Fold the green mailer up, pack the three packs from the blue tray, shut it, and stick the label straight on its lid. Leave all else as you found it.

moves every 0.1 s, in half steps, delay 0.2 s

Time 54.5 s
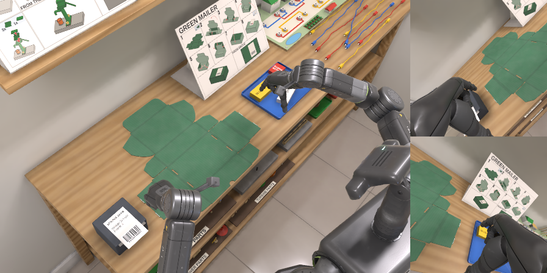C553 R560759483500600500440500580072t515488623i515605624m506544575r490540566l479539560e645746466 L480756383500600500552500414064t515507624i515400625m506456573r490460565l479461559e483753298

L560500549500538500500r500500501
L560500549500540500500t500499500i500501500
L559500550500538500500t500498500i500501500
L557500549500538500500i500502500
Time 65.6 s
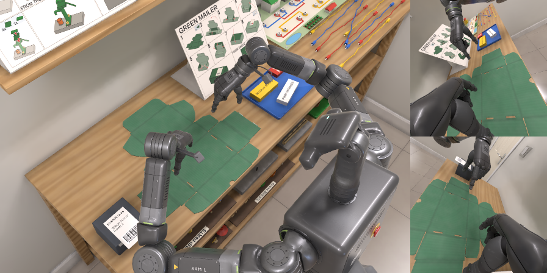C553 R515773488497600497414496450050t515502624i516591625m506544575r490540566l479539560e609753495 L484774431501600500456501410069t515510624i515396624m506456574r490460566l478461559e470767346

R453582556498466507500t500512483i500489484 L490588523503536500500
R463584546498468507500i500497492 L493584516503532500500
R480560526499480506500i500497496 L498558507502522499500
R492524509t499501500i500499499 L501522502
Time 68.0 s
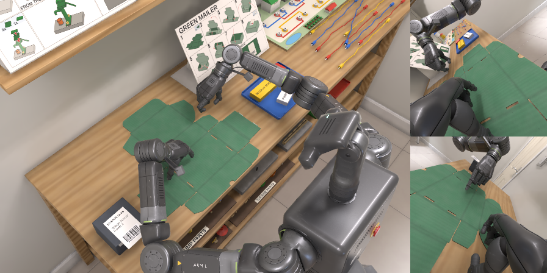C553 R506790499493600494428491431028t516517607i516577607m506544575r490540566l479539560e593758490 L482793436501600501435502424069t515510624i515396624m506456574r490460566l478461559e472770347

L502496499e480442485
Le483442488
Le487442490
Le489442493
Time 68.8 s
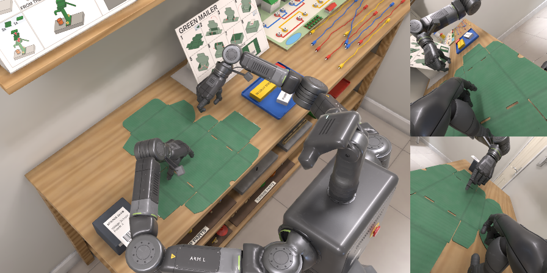C553 R506790499494600494428491431028t516517607i516577607m506544575r490540566l479539560e593759490 L482793436501600501436502424069t515510624i515396624m506456574r490460566l478461559e466748342

hold
hold
L500500500
L500512500500500503500
L500526500
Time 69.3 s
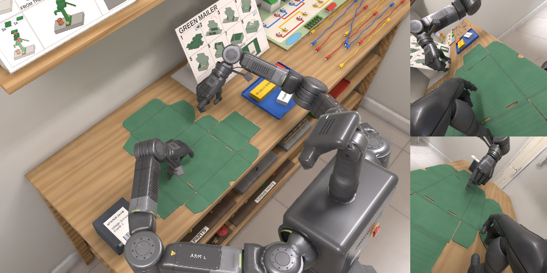C553 R506790499494600494428491431028t516517607i516577607m506544575r490540566l479539560e593759490 L482792436501600501436502424069t515510624i515396624m506456574r490460566l478461559e466746342

L500530500e502510506
L500526500e501508504
hold
L500510500
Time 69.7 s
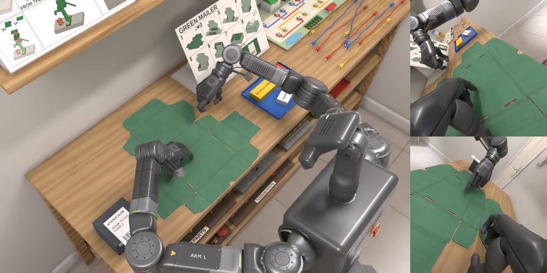C553 R506790499494600494428491431028t516517607i516577607m506544575r490540566l479539560e593758490 L481797436500600501436501424070t515511623i515396624m506456574r490460566l478461559e466748342

L498508510
L494508521
L491508530t498497501
L492510532t497496501i499500500
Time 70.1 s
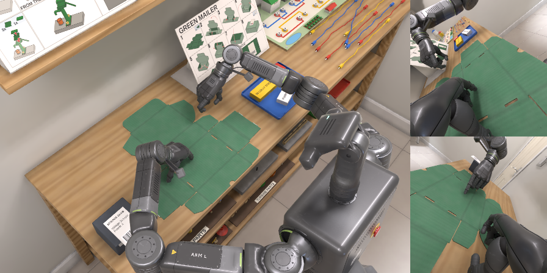C553 R506790499493600494428491431028t516517607i516577607m506544575r490540566l479539560e593759490 L481797438500600501436501423072t518513623i516396624m506456574r490460566l478461559e466748344

L496514521t496494502
L499520508t496493502
L500526500t495492502
L500530500t495491503i498501500
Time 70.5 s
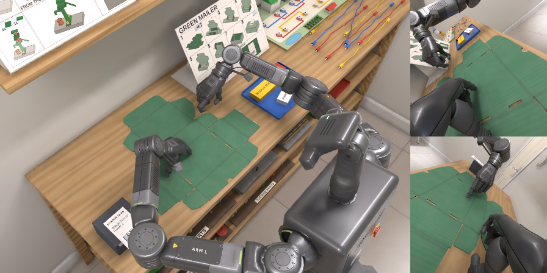C553 R506790499493600494428491431028t516517607i516577607m506544575r490540566l479539560e593759490 L480797442500600501436501423074t517515622i516396624m506456574r490460566l478461559e467748349

L500532500t495490503
Lt495488503
hold
Lt495486504
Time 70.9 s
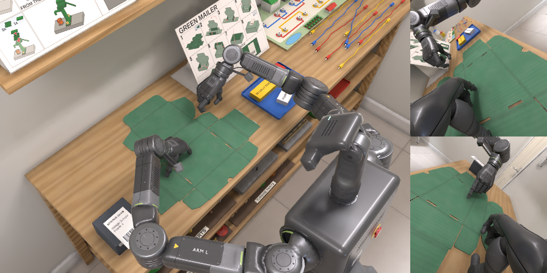C553 R506790498493600494428491431028t516517607i516577607m506544575r490540566l479539560e592759490 L480798442500600502436502423074t516515622i515396624m506456574r490460566l478461559e467749349

Lt495485504
R500506500 Lt494484504i498502500
R500522497 Lt494484504i499503500
R502534493502502499500e515514503 Lt494483504
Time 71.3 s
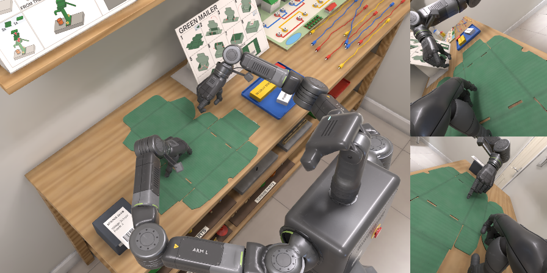C553 R506790498493600494428491431028t516517607i516577607m506544575r490540566l479539560e592759490 L480798442500600502436501423074t516515622i515396624m506456574r490460566l478461559e467749349

R505540491502504499500e521518504 Lt494482504i499505501
R505536491e520518502 Lt494481504i499507502
R502536493 Lt494480504i499509503
R497528497 Lt494480504i499512503
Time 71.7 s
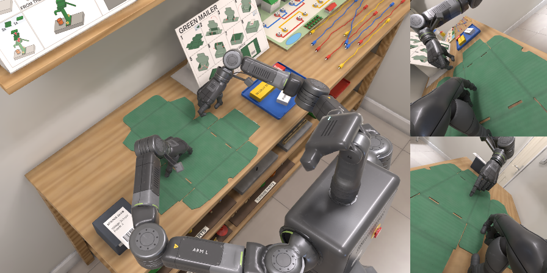C553 R507796496494600495427492432028t516517607i516577607m506544575r490540566l479539560e596762490 L480798442500600502436501423074t516514622i515395623m506456574r490460566l478461559e467749349

R496518498 Lt494479504i499513503
R493508498 Lt494478504i499514503
R492504493 Lt494477504i499515503
R490504490 Lt494476504
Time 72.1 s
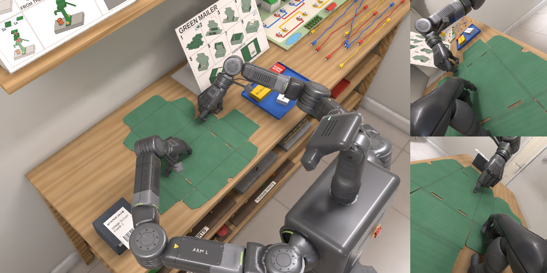C553 R507801496494600495427492433028t516517607i516577607m506544575r490540566l479539560e596764490 L480797442500600502436501423073t515514622i515396624m506456574r490460566l478461559e467749349

R490504490 Lt495476505i500514503
R491504495 Lt495475505
R493502498 Lt495475505
Lt496475505
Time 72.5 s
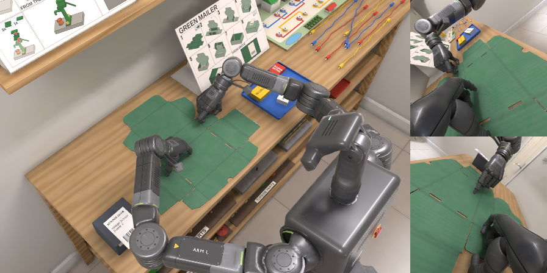C553 R506801494494600495427492433029t516516607i516577607m506544575r490540566l479539560e595764489 L480797442500600502436501423071t514513623i515397624m506456574r490460566l478461559e467749349

Rt500501500
Lt496475504
L497532500t497475504
hold
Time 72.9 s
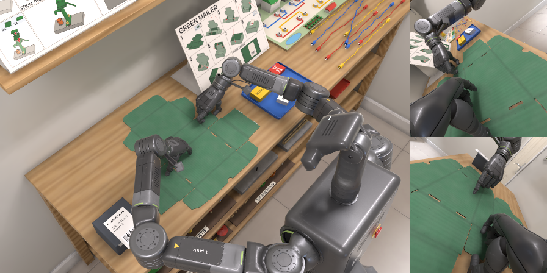C553 R505801494494600495426492433029t516516607i516577607m506544575r490540566l479539560e595764489 L480797443500600502436501423070t514511623i515397624m506456574r490460566l478461559e467749349

Rt500502499
R495502497 L497534500499502498500
Rt499502499 Lt498475504
R493498495
R493492495t499502499
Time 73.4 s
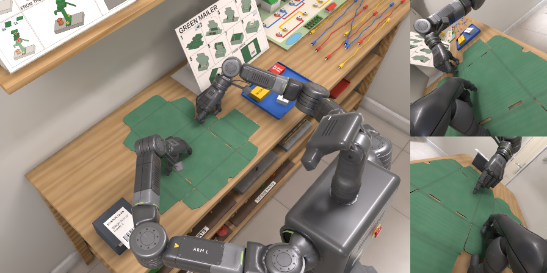C553 R505801494494600495426492433029t517516607i516577607m506544575r490540566l479539560e595764489 L480797443500600501436501423069t514511623i515397624m506456574r490460566l478461559e467749349

R492484493
R491478492
R488476492t499503499 Lt498475504
R486474489
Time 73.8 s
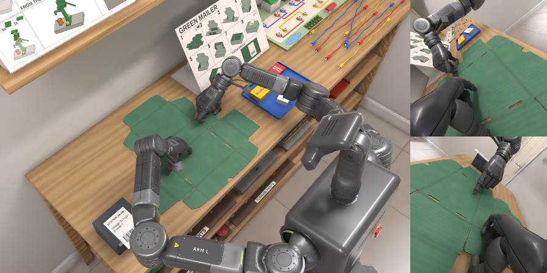C553 R505799494494600495426492433029t516516607i516577607m506544575r490540566l479539560e595763489 L480797443500600501436501424069t514511623i515397624m506456574r490460566l478461559e467749349

R482472484
R479472481t499504498
R477474478 Li499513503
R475478476t499505497
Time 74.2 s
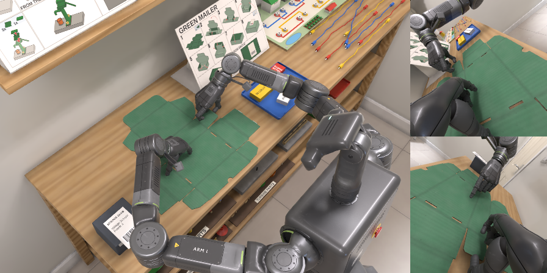C553 R504794493494600495426492433030t516515608i516577607m506544575r490540566l479539560e593761489 L480797443500600501436501424069t514511623i515398624m506456574r490460566l478461559e467749349

R473484473
R472490471t499505498 Lt499475504
R470496470
R469504471 L497534500t500476504
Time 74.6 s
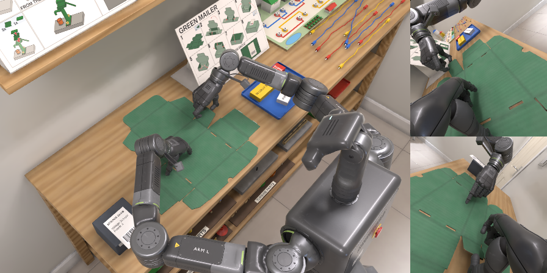C553 R502788490494600496426492433027t516518606i516577607m506544575r490540566l479539560e590759489 L480797443500600502435501424068t514510624i515398625m506456574r490460566l478461559e467749349

R471512474t500500499
R472518479t500498501
R472526481500510497500t500496502e491504495
R473532486502522493500t500494502 Li500513503
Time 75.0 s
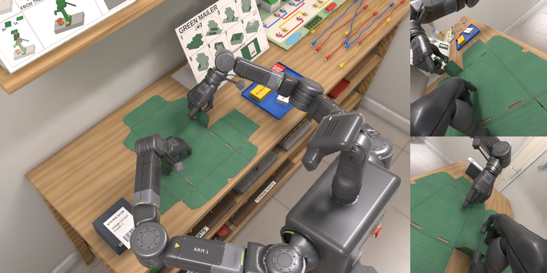C553 R497785484493600496427492433022t515523604i516577607m506544575r490540566l479539560e586758487 L480797442499600501436501424068t514510624i515398625m506456574r490460566l478461559e467749349

R470536486502530493500t500492503 Lt501478504
R466536484499532496500t500489503
R463520476498532501500t500495501
R467522478498530501500t500497500 Lt500479504
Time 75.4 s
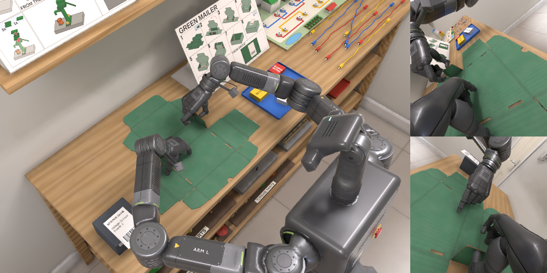C553 R492790481496600498417496444028t516517606i516577607m506544575r490540566l479539560e585759486 L480797443499600501435501424068t515509624i515398625m506456574r490460566l478461559e467749349

R475526482501520502500
R481526487t500500499
R487522490500502500500
R491518492t500501499 Lt500480503
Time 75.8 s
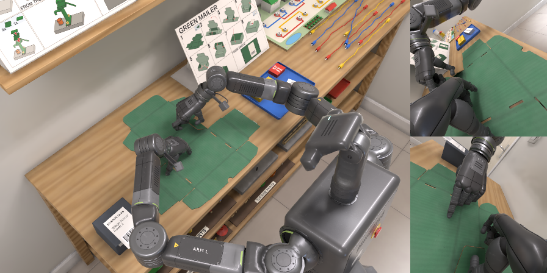C553 R486794477495600498409495458031t516514607i516577607m506544575r490540566l479539560e584761485 L480797443500600502435501424067t515509624i515398625m506456574r490460566l478461559e467749349

R495512497t500501499
Lt499481503
hold
Rt501501499
